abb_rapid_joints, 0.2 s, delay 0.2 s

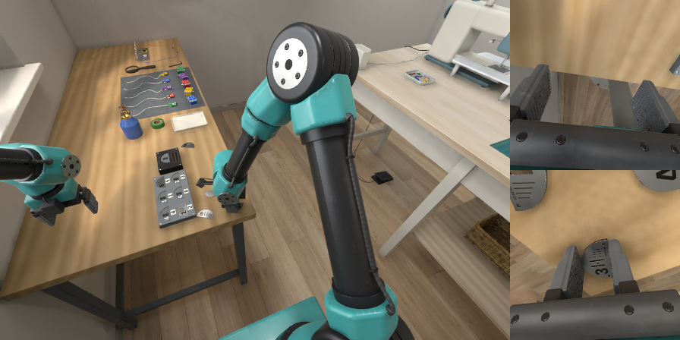R joints -13 42 131 -60 23 5, 506 -123 12, 0 0 -100, 92 -39 0, 31. L joints -1 26 117 -31 42 25, 548 307 150, 0 0 -100, 0 -100 0, 94. Camera 44 -29 700, 63 -24 -74, -36 -93 0
T_ROB_R: MoveAbsJ [-13.2,42.4,130.7,-60.3,22.6,5.2], vmax, fine, tool0;
T_ROB_R: g_MoveTo 31.3;
T_ROB_L: MoveAbsJ [-1.4,25.9,116.8,-30.6,42.0,25.2], vmax, fine, tool0;
T_ROB_L: g_MoveTo 94.0;

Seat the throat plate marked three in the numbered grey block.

T_ROB_R: MoveAbsJ [-14.3,41.5,130.0,-55.8,23.6,2.1], vmax, fine, tool0;
T_ROB_R: g_MoveTo 20.2;
